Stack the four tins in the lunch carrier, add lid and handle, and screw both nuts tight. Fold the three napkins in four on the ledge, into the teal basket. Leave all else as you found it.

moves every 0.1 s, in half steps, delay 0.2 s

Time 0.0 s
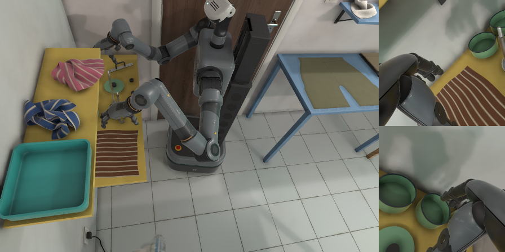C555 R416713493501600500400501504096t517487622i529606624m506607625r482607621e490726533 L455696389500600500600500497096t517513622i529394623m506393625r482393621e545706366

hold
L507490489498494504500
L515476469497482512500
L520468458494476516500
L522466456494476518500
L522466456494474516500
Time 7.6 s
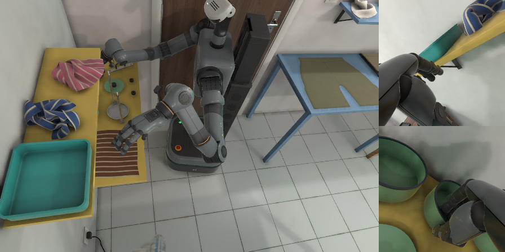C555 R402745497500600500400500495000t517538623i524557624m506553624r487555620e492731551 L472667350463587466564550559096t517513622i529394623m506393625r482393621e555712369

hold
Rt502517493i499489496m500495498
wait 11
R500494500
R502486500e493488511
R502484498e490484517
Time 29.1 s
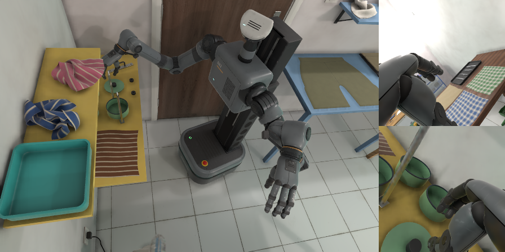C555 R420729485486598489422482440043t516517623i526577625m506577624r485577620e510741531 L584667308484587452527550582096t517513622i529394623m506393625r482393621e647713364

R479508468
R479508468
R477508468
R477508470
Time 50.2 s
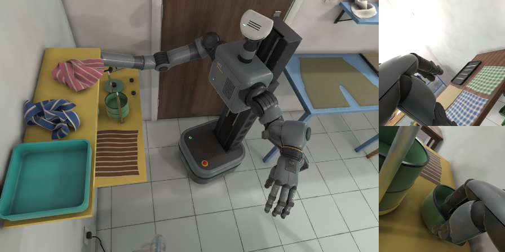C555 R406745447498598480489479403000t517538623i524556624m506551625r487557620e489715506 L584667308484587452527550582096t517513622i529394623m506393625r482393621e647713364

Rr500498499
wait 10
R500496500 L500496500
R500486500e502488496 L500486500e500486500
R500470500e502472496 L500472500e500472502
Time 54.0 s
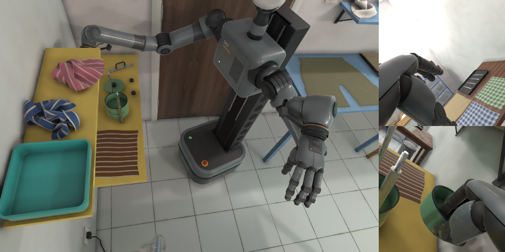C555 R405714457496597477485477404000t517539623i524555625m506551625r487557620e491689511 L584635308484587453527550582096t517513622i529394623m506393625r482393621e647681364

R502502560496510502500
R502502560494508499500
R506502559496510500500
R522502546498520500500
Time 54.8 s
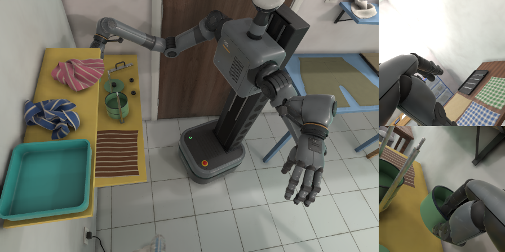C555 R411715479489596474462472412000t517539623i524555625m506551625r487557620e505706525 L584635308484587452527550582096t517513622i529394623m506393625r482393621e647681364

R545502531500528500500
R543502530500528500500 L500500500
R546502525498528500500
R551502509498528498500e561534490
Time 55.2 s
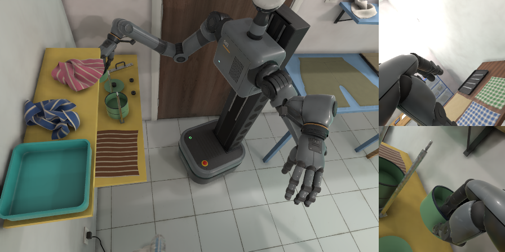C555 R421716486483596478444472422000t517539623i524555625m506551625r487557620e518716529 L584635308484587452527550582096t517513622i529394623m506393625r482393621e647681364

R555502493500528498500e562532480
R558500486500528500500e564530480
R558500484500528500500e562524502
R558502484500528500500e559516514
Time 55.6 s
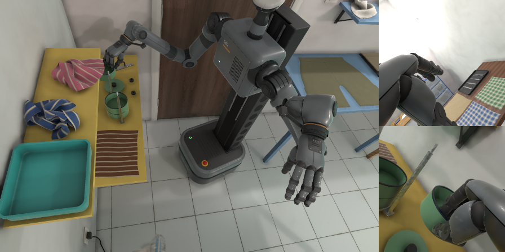C555 R431716487480596481430472434000t517539623i524555625m506551625r487556620e528721527 L584635308484587452527550582096t517513622i529394623m506393625r482393621e647681364

R558502486500526500500e556512522
R558502486500526500500e553508517
R556502483500526500500e546504521
R553502473500520500500e537502516
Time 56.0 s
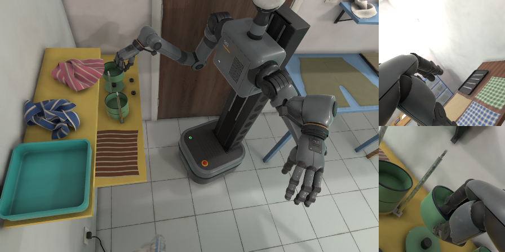C555 R444716484475596486417472453000t517539623i524555625m506551625r487556620e544726530 L584635308484587452527550582096t517513622i529394623m506393625r482393621e647681364

R550502463500514498500e528502505
R548502459500514498500e519500508
R542502458500512500500e514500505
R531502455500504500500e505504492
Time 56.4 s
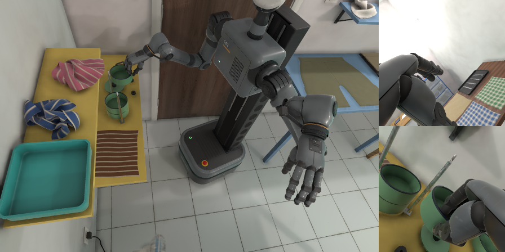C555 R456717477474596490411472465000t517539623i524555625m506551625r487556620e551726533 L584635308484587452527550582096t517513622i529394623m506393625r482393621e647681364

R519500452500496500500
R513500449500494500500
R511502451500494500500e479500494
R506500456e474498495
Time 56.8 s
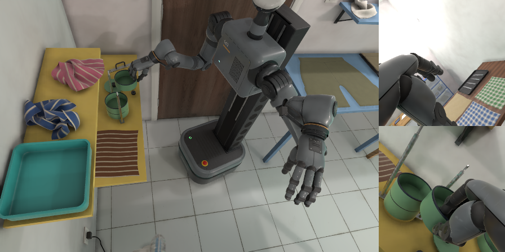C555 R461717467474596490411472465000t517539623i524555625m506551625r487556620e550727530 L584635308484587452527550582096t517513622i529394623m506393625r482393621e647681364

R500500462500494500500e477496494
R498500464e472494495
R495500465498494500500e472496495
R489500467498494500500
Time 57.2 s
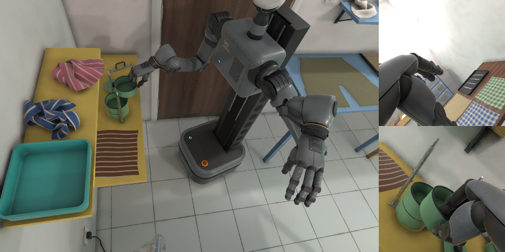C555 R461717458475596489412472462000t517539623i524555625m506551625r487556620e545726529 L584635308484587452527550582096t517513622i529394623m506393625r482393621e647681364

R483500468500494502500
R483500468500494502500
R483500470500494500500
R480502478
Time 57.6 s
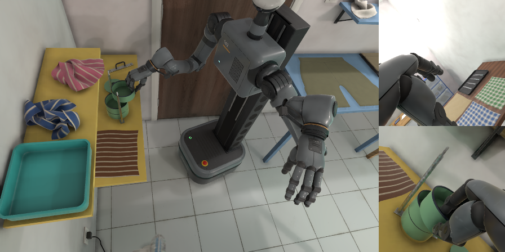C555 R459718452475596488413472458000t517539623i524555625m506551625r487556620e541726527 L584635308484587452527550582096t517513622i529394623m506393625r482393621e647681364

R477502488
R475502489
R475502489
R477502488
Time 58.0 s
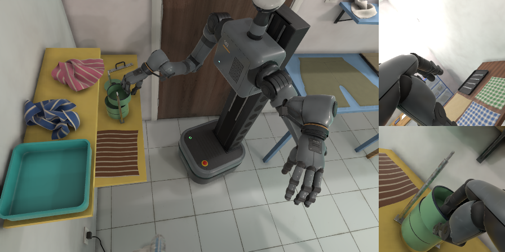C555 R454718447476596488414473457000t517539623i524555625m506551625r487556620e535724522 L584635308484587452527550582096t517513622i529394623m506393625r482393621e647681364

R481502490
R488498495
hold
Rt504526488i499483492m500490494
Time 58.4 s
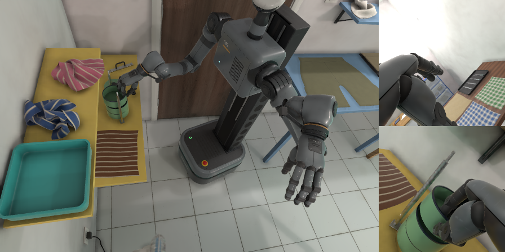C555 R450719445476596488414473457000t517539623i524555625m506551625r487557620e532724520 L584635308484587452527550582096t517513622i529394623m506393625r482393621e647681364

hold
hold
R504500500
R506500501
R508500503
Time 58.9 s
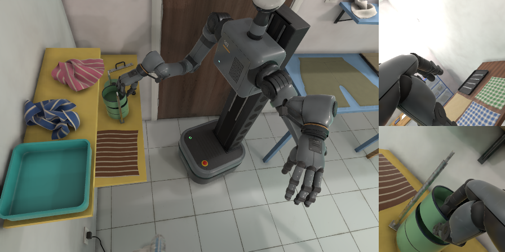C555 R450719445476596487414472457000t517539623i524555625m506551625r487556620e532724520 L584635308484587452527550582096t517513622i529394623m506393625r482393621e647681364

R508500503
R504504500
R500506500
R500508500
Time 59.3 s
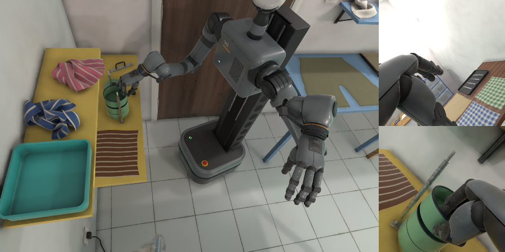C555 R451719445475596487414472457000t517539623i524555625m506551625r487556620e534724521 L584635308484587452527550582096t517513622i529394623m506393625r482393621e647681364

R500506500
R500506500
R500504500
hold
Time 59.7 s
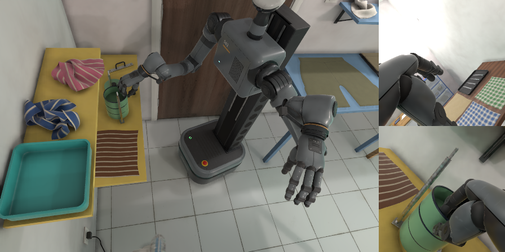C555 R451721445475596487414472457000t517539623i524555625m506551625r487556620e534724521 L584635308484587452527550582096t517513622i529394623m506393625r482393621e647681364

R500504500
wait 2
R500502502t502517493i499489495m500493496r500498499
R500500502t500504499i500497499m500498499r500499500
Rt500499500i500501500m500501500r500501500
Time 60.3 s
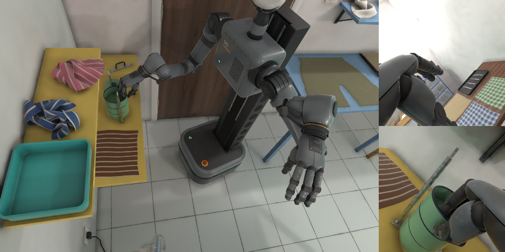C555 R451721445475596487414472457000t517539623i524555625m506551625r487556620e534724521 L584635308484587452527550582096t517513622i529394623m506393625r482393621e647681364

R500500500t500499500i500501500m500501500r500502500
Rt500499500i500502500m500502500r500503500
Rt500498500i500502500m500502500r500503500
Rt500493500i501506500m500510500r499507500
Rt500486499i501511499m500511499r499512500
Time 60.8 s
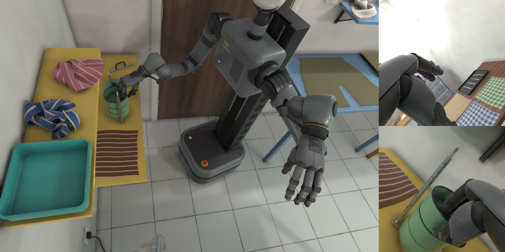C555 R451721445475596487414472457004t517536624i524558625m506553625r486559620e534724521 L584635308484587452527550582096t517513622i529394623m506393625r482393621e647681364

Rt500484500i501515500m500515500
Rt500490500i501511500m500513500r499511501
Rr500505500
Rr500502500
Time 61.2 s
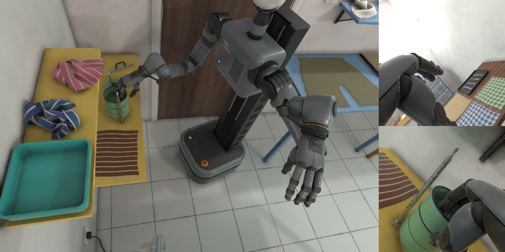C555 R451721445475596487414472457034t517521623i526572625m506569625r485572621e534724521 L584635308484587452527550582096t517513622i529394623m506393625r482393621e647681364

R500496500
R500480500m500501500
R500460500
R500450500
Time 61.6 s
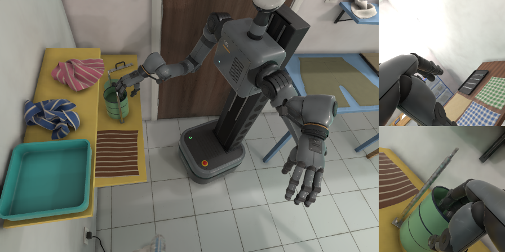C555 R451719445475596487414472457037t517520623i526574625m506573625r485574621e534724521 L584635308484587452527550582096t517513622i529394623m506393625r482393621e647681364

R500454500
R500470500
hold
hold
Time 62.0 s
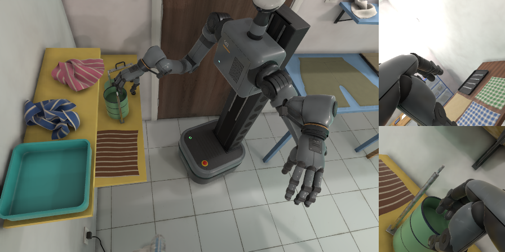C555 R451711445475596487414472457038t517520623i526574625m506574625r485574621e530723518 L584635308484587452527550582096t517513622i529394623m506393625r482393621e647681364

hold
R509494515500504498500t500497500i500503500m500503500r500503500
R515490530502510496500
R519486536503512494500
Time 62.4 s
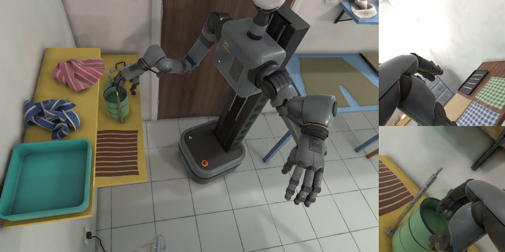C555 R452710446476596488414473458039t517519623i526575625m506575625r485575621e530723518 L584635308484587452527550582096t517513622i529394623m506393625r482393621e647681364

R516488538503512492500
R509496547503514494500
R504502557502518496500
R504504563500520498500
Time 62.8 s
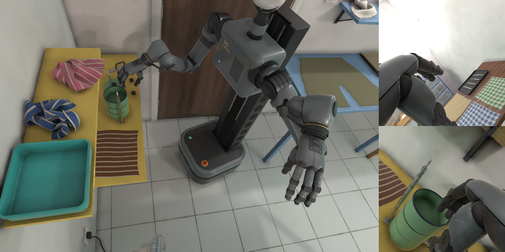C555 R455708455479597492409477466043t517517623i526577625m506577625r485577621e532723519 L584635308484587452527550582096t517513622i529394623m506393625r482393621e647681364

R500506564500522498500
R484512561500522498500
R468518559500524498500
R460520558500524500500e500498518
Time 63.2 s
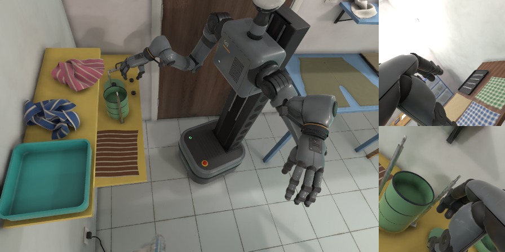C555 R454709469479598495404478480043t517517623i526577625m506577625r485577621e536725523 L584635308484587452527550582096t517513622i529394623m506393625r482393621e647681364

R460520558502522500500
R460518560502524500500
R460518558500524500500
R457520552500520502500
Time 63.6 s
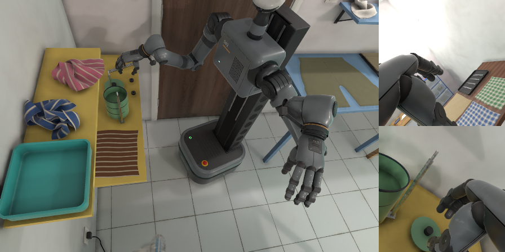C555 R445714481479598499402479497043t517517623i526577625m506577625r485577621e536724526 L584635308484587452527550582096t517513622i529394623m506393625r482393621e647681364

R453520546500518502500
R451520543500518502500
R449520543500516502500
R451520543502516500500
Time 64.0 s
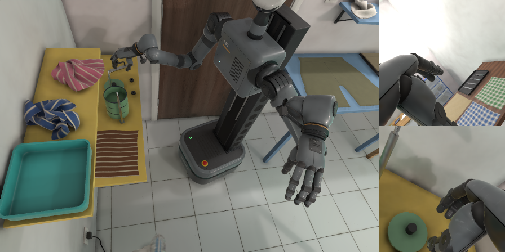C555 R435718492479598502403479512043t517517623i526577625m506577625r485577621e534724527 L584635308484587452527550582096t517513622i529394623m506393625r482393621e647681364

R451520543502518500500
R449520545500518502500
R451520543500516502500
R451520543500516502500e477488508
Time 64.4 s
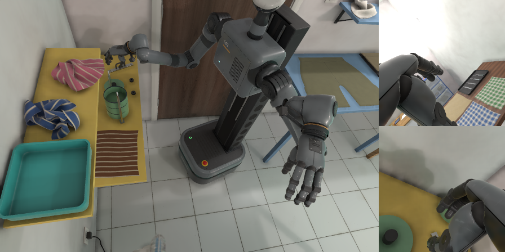C555 R424723501479598505405478524043t517517623i526577625m506577625r485577621e530722527 L584635308484587452527550582096t517513622i529394623m506393625r482393621e647681364

R451520543500516502500
R456516538500512502500
R461512528
R461508524
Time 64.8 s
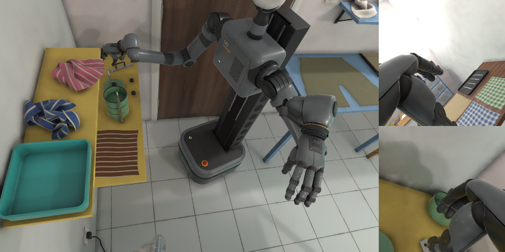C555 R414727510479598507408478534043t517517623i526577625m506577625r485577621e524719528 L584635308484587452527550582096t517513622i529394623m506393625r482393621e647681364

R463510524502502500500
R461512524
R461512526500502502500
R461510526
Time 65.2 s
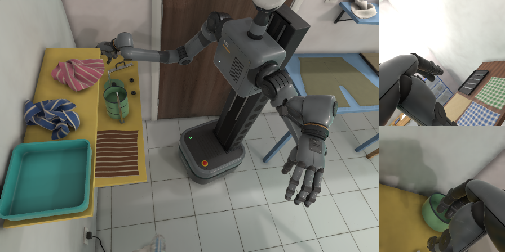C555 R406729515479598508409478535043t517517623i526577625m506577625r485577621e519716528 L584635308484587452527550582096t517513622i529394623m506393625r482393621e647681364

R463510526500502500500
R461510524500502500500
R464512523
R478506516500502502500
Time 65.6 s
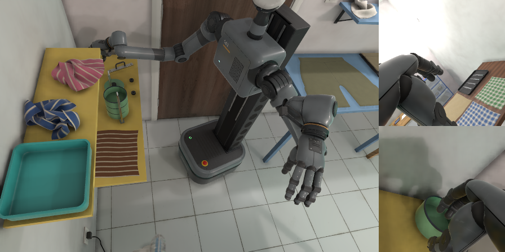C555 R397732521479598508409478536043t517517623i526577625m506577625r485577621e514713528 L584635308484587452527550582096t517513622i529394623m506393625r482393621e647681364

hold
hold
hold
R502522498500500498500t500503500i500497500m500497500r500498500
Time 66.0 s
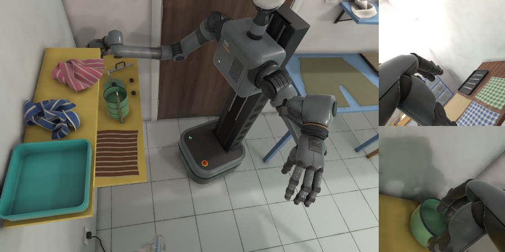C555 R394733523479597508410477537043t517517623i526577625m506577625r485577621e512712528 L584635308484587452527550582096t517513622i529394623m506393625r482393621e647681364

R504544500498500496500t500504500i500498500m500499500r500497500
R504546500t500511499i500494499m500497499
R502532500t500502500i500498500m500499500
R500528500t500498500m500499500
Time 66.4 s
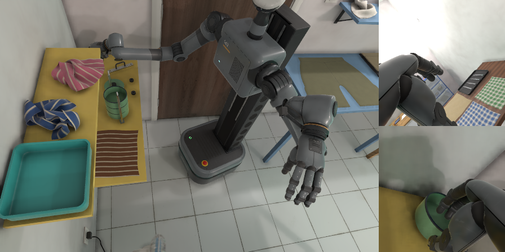C555 R395739522481598507409479537036t517522623i526574624m506575625r485574621e513713528 L584635308484587452527550582096t517513622i529394623m506393625r482393621e647681364

R500526500i500501500
R500518500i500501500
hold
hold
